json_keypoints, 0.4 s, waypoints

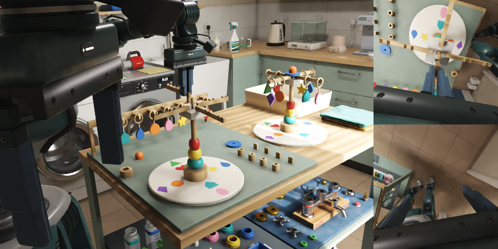R 339 -271 1237, 0 0 -100, 0 -100 0, 110. L 256 420 1133, -4 3 -100, -65 -76 0, 7. Base. Camera 488 -490 1372, -23 91 -34, 97 23 -5
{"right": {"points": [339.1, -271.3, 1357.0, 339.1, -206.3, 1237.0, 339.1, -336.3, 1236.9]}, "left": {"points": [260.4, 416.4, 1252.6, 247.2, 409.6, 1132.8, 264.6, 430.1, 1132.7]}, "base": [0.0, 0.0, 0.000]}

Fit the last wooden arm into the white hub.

{"right": {"points": [339.3, -271.0, 1356.9, 339.3, -206.0, 1237.0, 339.2, -336.0, 1236.9]}, "left": {"points": [260.2, 416.2, 1236.7, 249.3, 412.3, 1116.8, 262.2, 427.6, 1116.8]}, "base": [-0.2, 0.1, 0.000]}
